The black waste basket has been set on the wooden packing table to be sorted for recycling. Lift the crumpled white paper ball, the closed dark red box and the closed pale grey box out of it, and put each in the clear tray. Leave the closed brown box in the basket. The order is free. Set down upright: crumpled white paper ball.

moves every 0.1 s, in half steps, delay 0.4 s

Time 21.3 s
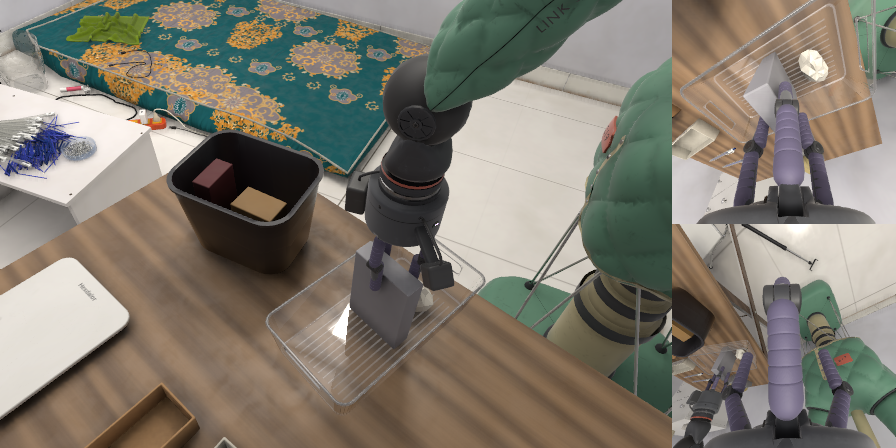C547 R534576448500600500543500590102e616483457 L524620338500600500574500568041e576489324

hold
hold
hold
L502480501
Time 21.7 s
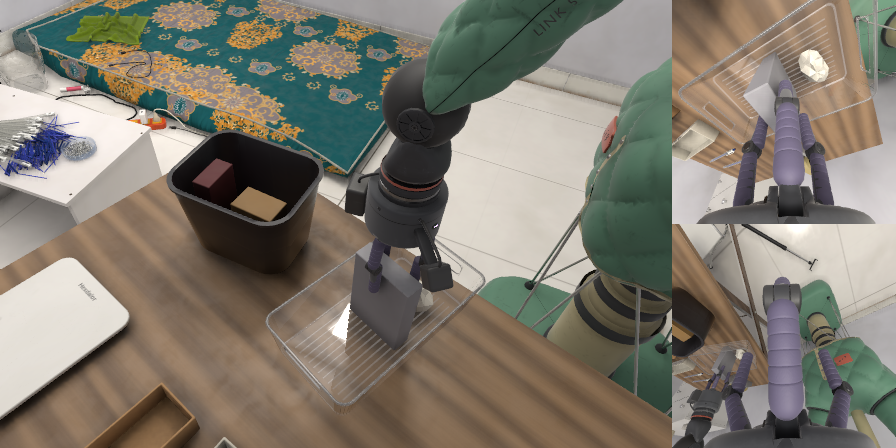C547 R534576448500600500543500590102e616483457 L524620338500600500574500567051e576489324

L502460501500500500497
L496430505
L488412511
L464406526500502500500
L439414543500504500500
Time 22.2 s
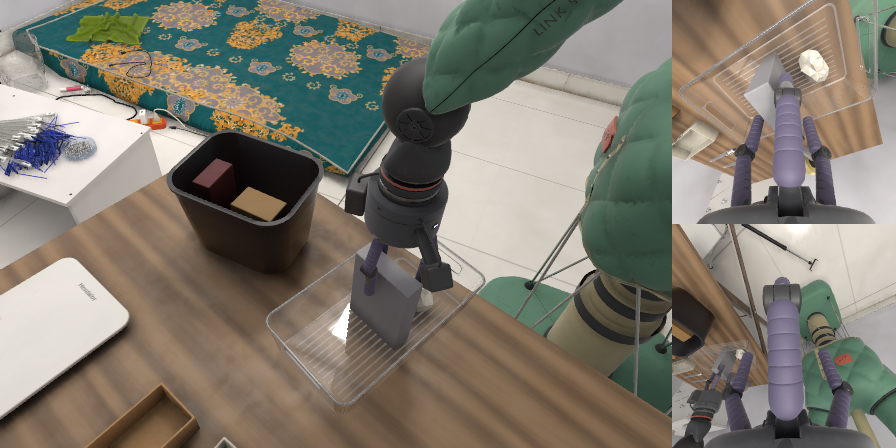C547 R534576448500600500543500590102e616483457 L524619338500600500574500567061e576488324

L415434558500506500500
L402452566500506500500
L396470570500506500500
L395482572500506500500
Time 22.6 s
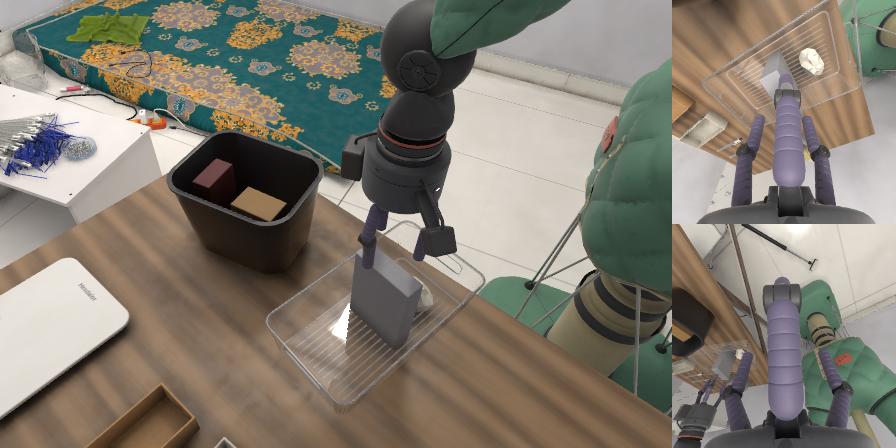C547 R534576448500600500543500590102e616483457 L521606340499600500574500567058e582482326

L395492572500508500500
L393498572
L393502572501508503500
L393508572501506503500
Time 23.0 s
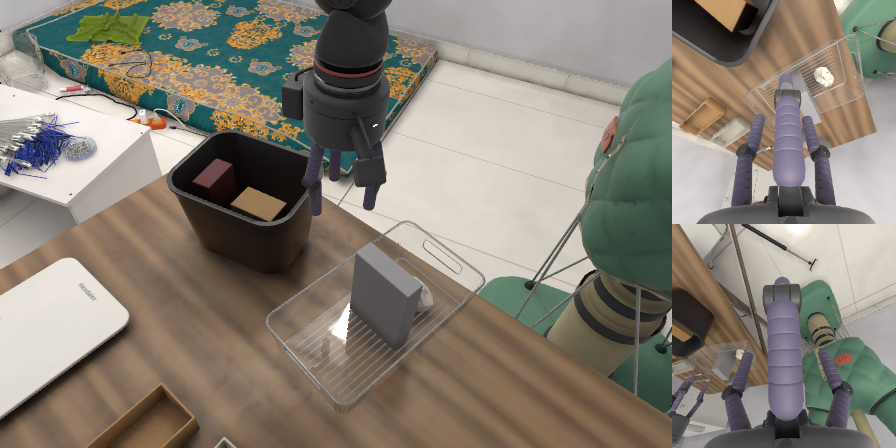C547 R534576448500600500543500590102e616483457 L507597349500600500576500565058e574485332

L393514572499506502500
L397524569499506502500
L409538562
L426550551501504503500
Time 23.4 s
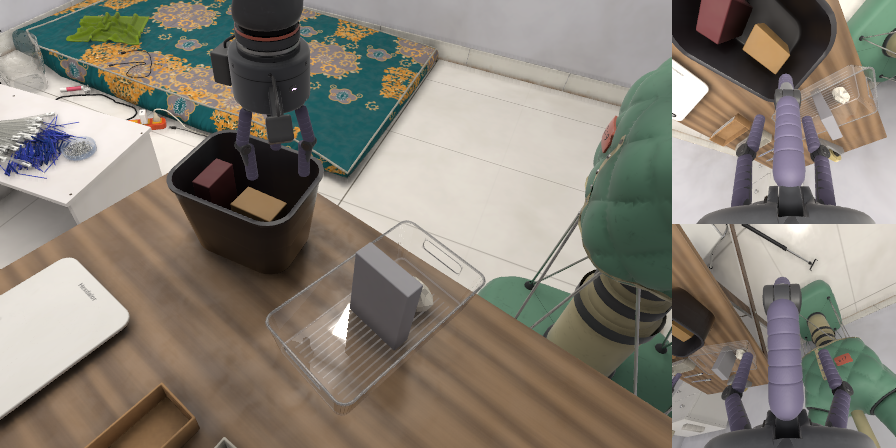C547 R534576448500600500543500590102e616483457 L488596362501600500579500562058e561496342

L452550535
L475542519
L492524506
L500510500
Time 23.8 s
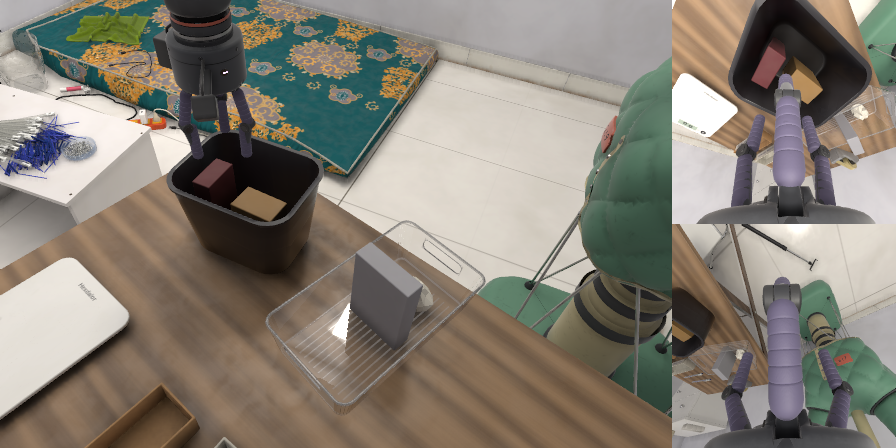C547 R534576448500600500543500590102e616483457 L469599375501600500581500558058e549516354

hold
hold
hold
hold
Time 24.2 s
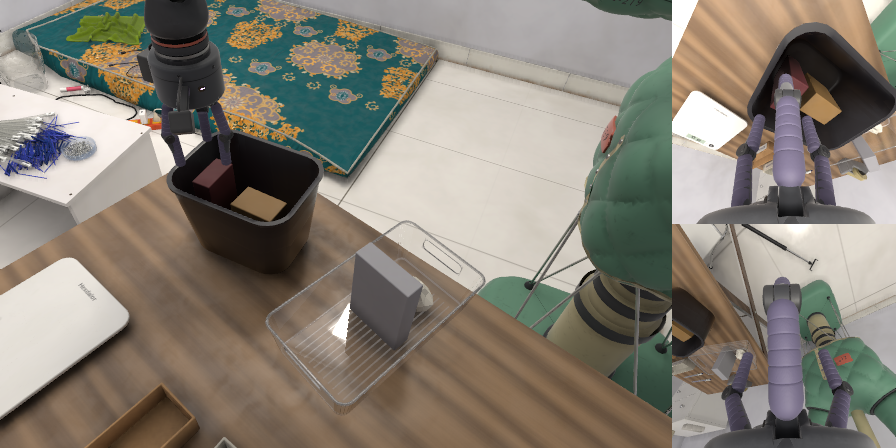C547 R534576448500600500543500590102e616483457 L460609381500600500582500557058e544531361

hold
L506496500
hold
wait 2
L504510501498502499500
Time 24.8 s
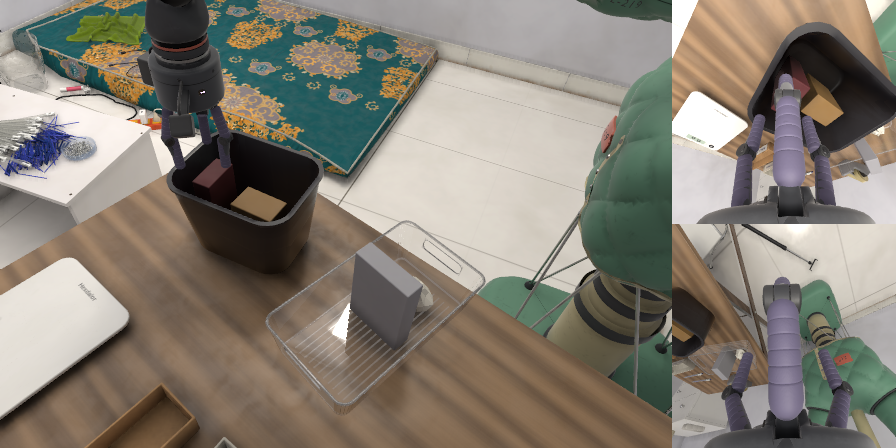C547 R534576448500600500543500590102e616483457 L460609381500600500582500557058e544531361

L504526501
L506542502
L504546501
L506542500
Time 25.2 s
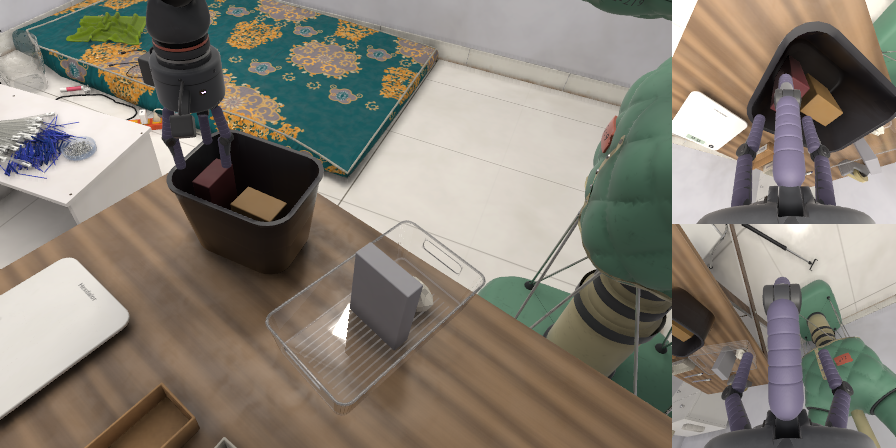C547 R534576448500600500543500590102e616483457 L460609380500600500582500557058e544530360

L504534499
L504520499
hold
hold
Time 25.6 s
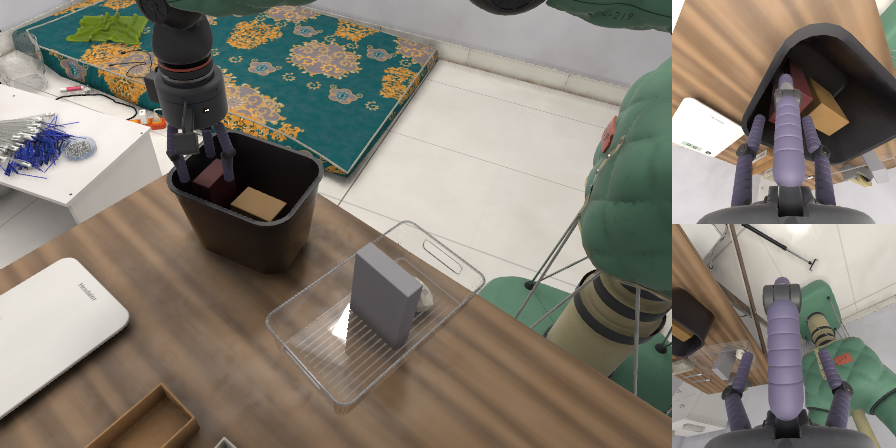C547 R534576448500600500543500590102e616483457 L460616381500600500582500557058e544535361

L504494501500500500485
hold
L504496501
hold
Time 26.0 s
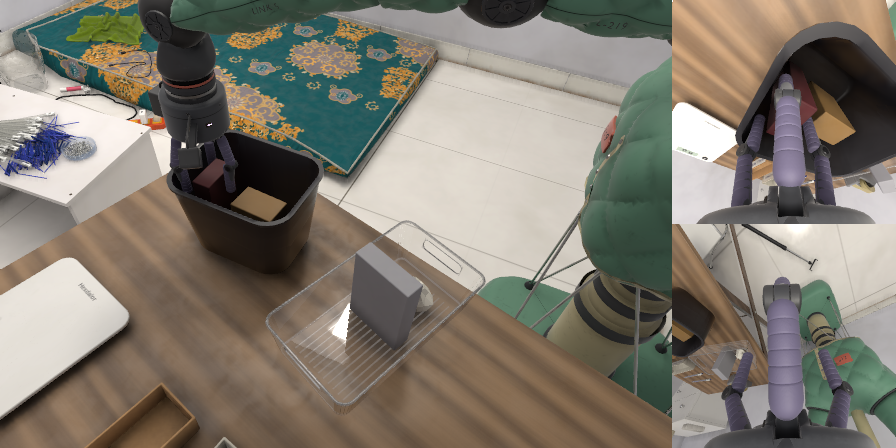C547 R534576448500600500543500590102e616483457 L460621381500600500582500557058e543538361

hold
hold
hold
hold
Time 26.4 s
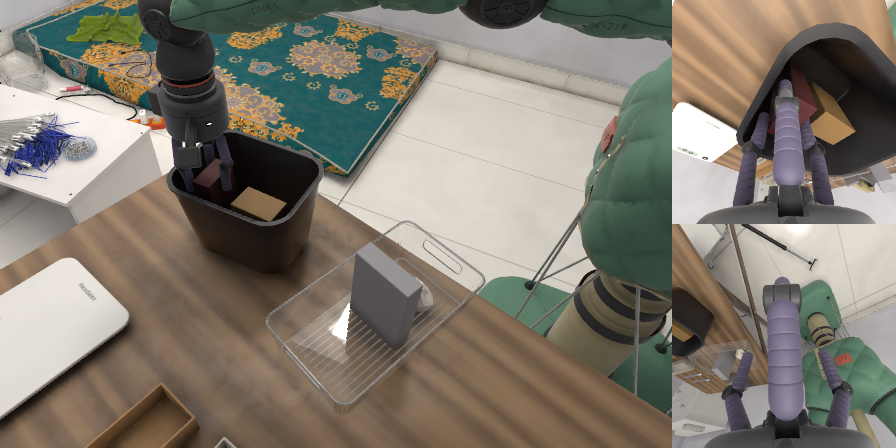C547 R534576448500600500543500590102e616483457 L460621381500600500582500557044e543538361

L504480499
L504460499
L504428501
L504406501
L504386501
L507376498
L513376494
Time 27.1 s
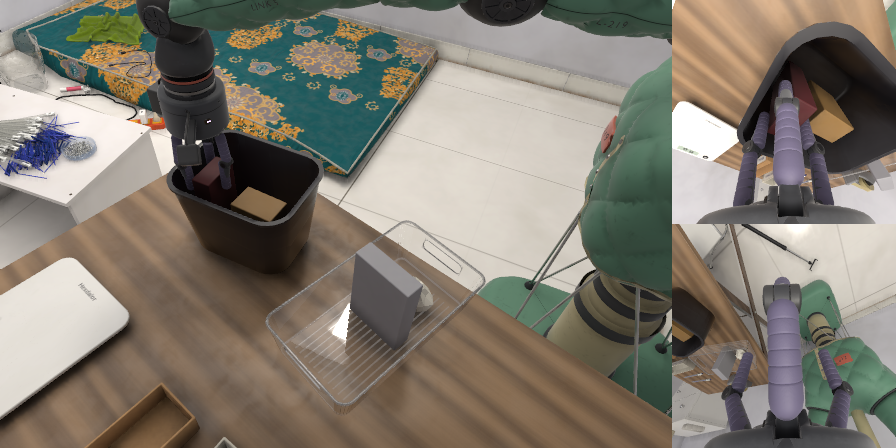C547 R534576448500600500543500590102e616483457 L460619381501600500582500557044e543537361

L521386482
L535412465
L548436453
L548464453502500501500
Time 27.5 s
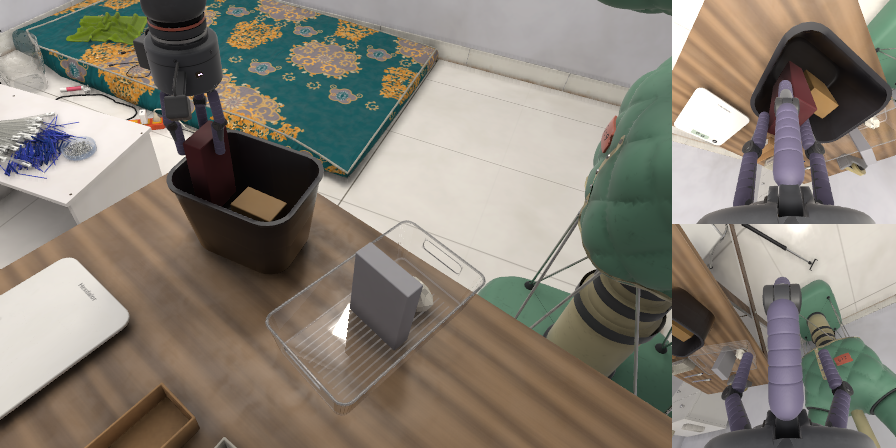C547 R534576448500600500543500590102e616483457 L460604381500600500582500557044e545527361

L540480463
L524492479
L513496492
hold
